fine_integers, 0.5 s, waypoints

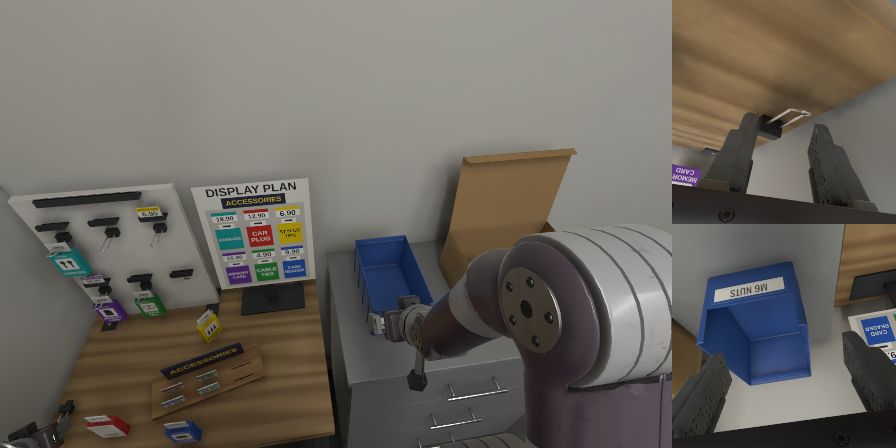R 369 -187 1049, 61 0 -79, 0 100 0, 94. L 350 604 781, 60 22 -77, -36 93 -1, 44. Base. Camera 23 -10 1650, 73 -10 -68, -14 -99 0
36918,-18726,104871,-20,24887,4,9400,34970,60409,78075,-4553,24090,1515,4383,0,0,0

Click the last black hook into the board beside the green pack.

36993,-18689,104901,-20,24906,-1,9400,37481,61401,76026,-4560,24091,1549,4383,-1,-1,3
